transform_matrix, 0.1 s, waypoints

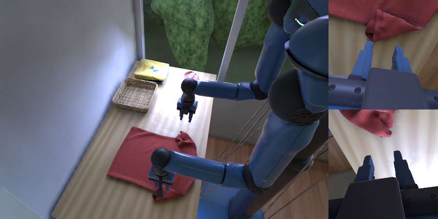R 340 -147 130, -4 2 -100, 100 -3 -4, 36. L 350 235 120, -4 0 -100, -100 -5 4, 36. Base. Camera 256 602 1036, 18 -64 -75, -95 -30 3
right matrix: 0.033 0.998 -0.044 0.340 0.999 -0.033 0.015 -0.147 0.014 -0.044 -0.999 0.130; gripper: 0.036
left matrix: 0.046 -0.998 -0.042 0.350 -0.999 -0.046 -0.003 0.235 0.001 0.042 -0.999 0.120; gripper: 0.036
base: 0.000 0.000 0.000

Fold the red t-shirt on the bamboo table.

right matrix: 0.196 0.975 -0.109 0.351 0.980 -0.192 0.046 -0.146 0.024 -0.116 -0.993 0.119; gripper: 0.033
left matrix: 0.038 -0.997 -0.068 0.364 -0.999 -0.039 0.001 0.221 -0.004 0.068 -0.998 0.110
